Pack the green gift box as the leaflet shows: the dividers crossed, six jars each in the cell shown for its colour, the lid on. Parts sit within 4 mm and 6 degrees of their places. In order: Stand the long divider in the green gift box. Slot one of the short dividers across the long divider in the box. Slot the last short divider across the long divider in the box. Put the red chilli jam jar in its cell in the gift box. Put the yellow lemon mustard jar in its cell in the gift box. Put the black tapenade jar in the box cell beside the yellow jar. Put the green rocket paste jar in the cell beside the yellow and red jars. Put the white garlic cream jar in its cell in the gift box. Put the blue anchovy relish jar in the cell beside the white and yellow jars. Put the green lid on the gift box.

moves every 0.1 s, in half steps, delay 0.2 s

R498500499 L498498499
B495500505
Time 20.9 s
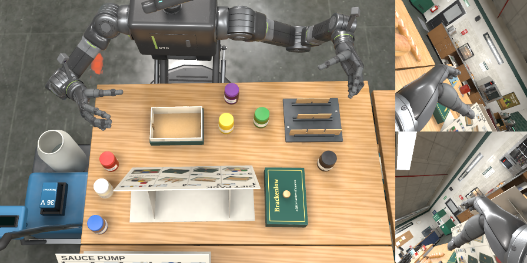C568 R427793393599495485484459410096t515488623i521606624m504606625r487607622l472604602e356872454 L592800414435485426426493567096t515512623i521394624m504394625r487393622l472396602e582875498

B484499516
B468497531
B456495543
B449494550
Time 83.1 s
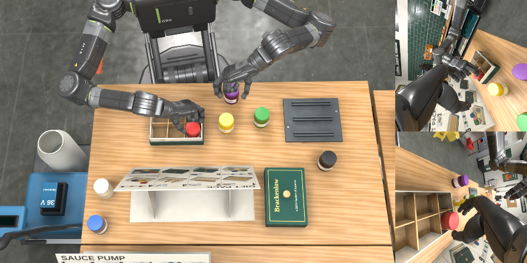C568 R479853402529588464578500563052t515512624i525579625m506580626r490543556l478542551e382835430 L514824414488588453599508490060t515491624i524416626m506416625r490459566l479461559e588825475

R398472462498530500500i500501500r500499506 L481592493502496492500
R397478459498532500500r500499505l500500503 L486582497501496494500
R397480459498534500500r500499503l500500502 L492564498
R401480460498532500500r500500502e443486539 L498540500
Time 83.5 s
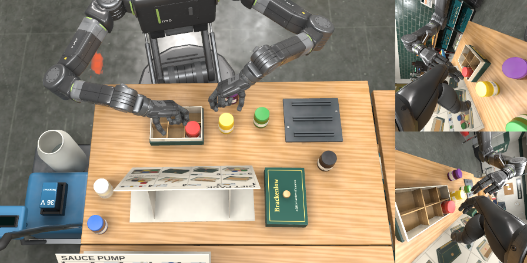C568 R463843395523588458587500549060t515509624i524584625m506584626r490541562l478540557e371830435 L511843411496588454600501493060t515491624i524416626m506416625r490459566l479461559e588832476

R404480463498530500500r500500501 L501520502
R412482465498528500500l501500501
R434486475498522500500 L500496502
R455490482500514500500
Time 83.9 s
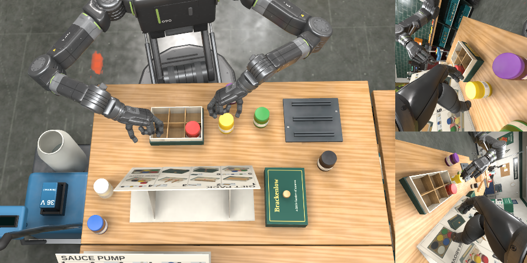C568 R442839386513587453596500527060t515509624i524584625m506584626r490540566l478540559e359828443 L510854411497589454600500494060t515491624i524416626m506416625r490459566l479461559e588837478

R477494492
R492496498500502502500
R501498502
hold
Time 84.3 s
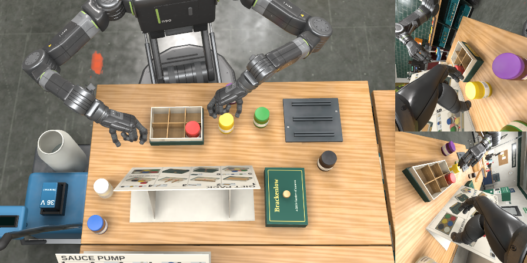C568 R431837382509587452599499517060t515509624i524584625m506584626r490540566l479540559e355827446 L510853411497589454600500494060t515491624i524416626m506416625r490459566l479461559e588837478

hold
hold
hold
R501498502
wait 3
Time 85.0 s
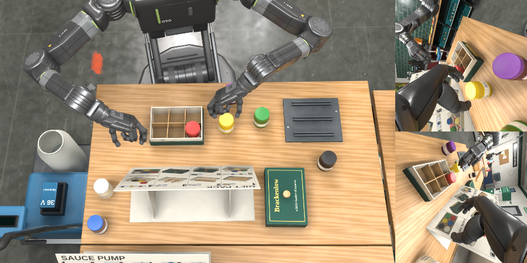C568 R432837382508587451599500516060t515509624i524584625m506584626r490540566l479540559e355827446 L510853411497589454600500494060t515491624i524416626m506416625r490459566l479461559e588837478

L500508498
L499518496498500500500
L499528496
L500530498
R501496502 L502526500
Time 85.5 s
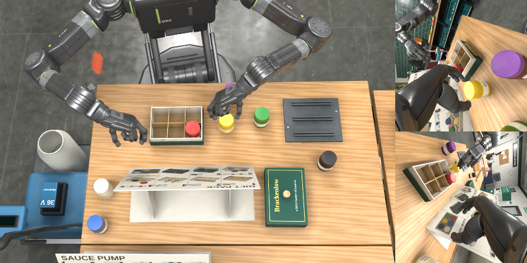C568 R432837382508587451599500516060t515509624i524584625m506584626r490540566l479540559e355827446 L510856410497588453600500494060t515491624i524416626m506416625r490459566l479461559e588838478

L501520502
L500512502
hold
hold
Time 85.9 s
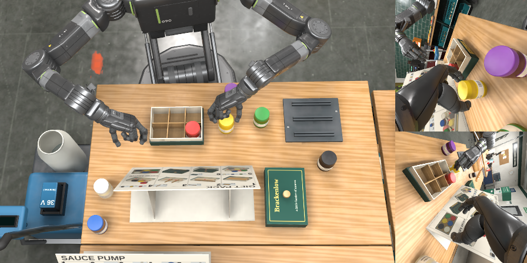C568 R432837382508587451599500516060t515509624i524584625m506584626r490540566l479540559e355827446 L510861410497588453600500494060t515491624i524416626m506416625r490459566l479461559e588840479

hold
Lt500493500i500505500m500505500
hold
Li500505500m500505500
Lt500500501i500505500m500505500
Lt500501500i500505500m500505500
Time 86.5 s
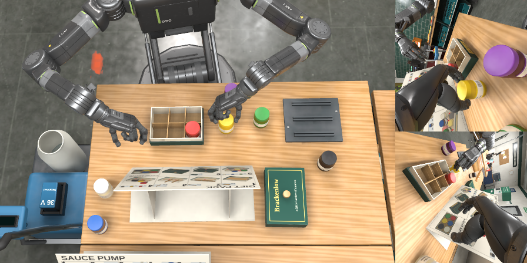C568 R432837382508587451599500516060t515509624i524584625m506584626r490540566l479540559e355827446 L510862410497588453600500494054t515488624i524419626m506418625r490459566l479461559e588841479

Li500506500m500505500
L501498502i499500500m500505500
Lt500494500i499502500m500501500
Lt501484499i499506499m500504499r500500498l500500498
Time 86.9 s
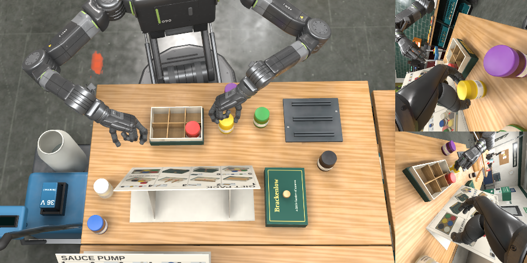C568 R432837382508587451599500516060t515509624i524584625m506584626r490540566l479540559e355827446 L509862410497588453600500494047t515487624i524424626m506425625r490459566l479461559e588841479

Lt501477496i499511498m500508497r500500497
L500488502t502476495i499512497m499510496r500500497l501500497
L500472502t502475495i499514497m499512496r500500497
R500498502 L498446501t502476495r500500497l501499498
